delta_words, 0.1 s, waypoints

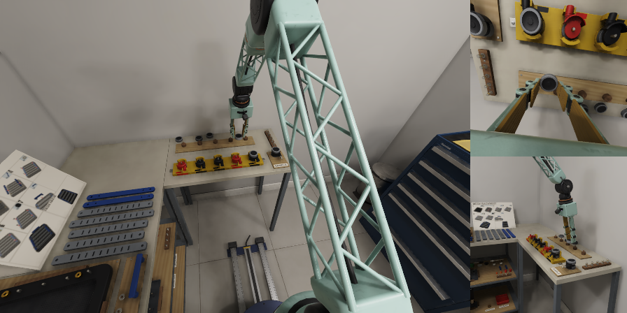R 22 668 935, -4 98 21, -99 0 -17, 48. Base. Camera 780, 0 68 74, 100 0 0

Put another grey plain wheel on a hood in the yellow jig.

R left 10 near 100 tipnear 1 close 9 B500500500
